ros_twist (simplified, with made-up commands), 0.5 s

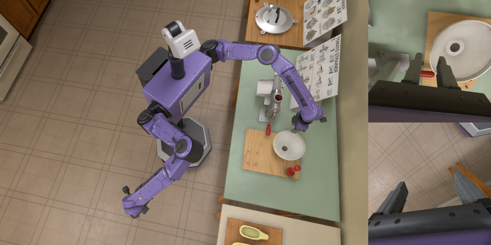R 248 -568 168, 0 0 -100, 0 100 0, 94. L 643 241 163, 0 0 -100, 37 -93 0, 32. Base. Camera 486 -447 1378, -27 27 -93, 79 61 -5

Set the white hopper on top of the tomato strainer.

right_twist: {linear: {x: 0.000, y: 0.000, z: 0.000}, angular: {x: 0.00, y: 0.00, z: 0.00}}
right_gripper: {position: 0.094}
left_twist: {linear: {x: 0.000, y: -0.001, z: -0.087}, angular: {x: 0.00, y: 0.00, z: 0.00}}
left_gripper: {position: 0.032}
cmd_vel: {linear: {x: 0.000, y: 0.000}, angular: {z: 0.000}}
